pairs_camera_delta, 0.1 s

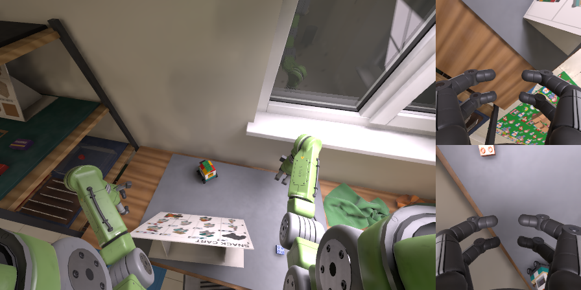R 317 152 814, -7 59 81, -57 64 -52, 27, tips 18 -21 130, 18 21 130, -18 21 130, -18 -20 130. L -408 256 699, 0 61 79, 46 70 -54, 34, tips 19 25 130, 18 -25 131, -18 -25 130, -18 24 130. Base. Camera 889, 0 -62 -79

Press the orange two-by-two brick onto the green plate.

R: position x=+54 y=+36 z=+28 rotation rx=-0.1 ry=-2.0 rz=-4.2 grip=+1 thumb thumb_x=+0 thumb_y=+0 thumb_z=+0 index index_x=+0 index_y=+1 index_z=+0 middle middle_x=+0 middle_y=+0 middle_z=+0 ring ring_x=+0 ring_y=+0 ring_z=+0 | L: position x=+0 y=+0 z=+0 rotation rx=+0.0 ry=+0.1 rz=+0.1 thumb thumb_x=+0 thumb_y=+0 thumb_z=+0 index index_x=+0 index_y=-1 index_z=+0 middle middle_x=+0 middle_y=+0 middle_z=+0 ring ring_x=+0 ring_y=+0 ring_z=+0 | base forward=+0 left=+0 turn_left=+0.0
